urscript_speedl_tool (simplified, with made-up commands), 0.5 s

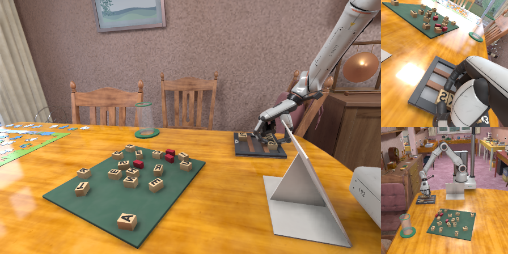R 328 354 706, -4 98 -20, -98 0 21, 19, tips 25 38 155, 25 93 157, 9 64 89, -15 61 79, -31 60 72. Base. Camera 376, -1 35 94, 100 4 0

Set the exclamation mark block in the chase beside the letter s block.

speedl(in_tool([0.027, 0.033, -0.058, -0.01, 0.02, 0.07]), a=5)
rq_move(213)
set_thumb([-0.002, -0.001, 0.000])
set_index([-0.002, 0.006, 0.000])
set_middle([0.000, -0.003, 0.030])
set_ring([-0.001, -0.007, 0.022])
set_little([-0.001, -0.006, 0.018])
set_base([0.000, 0.000, 0.000])
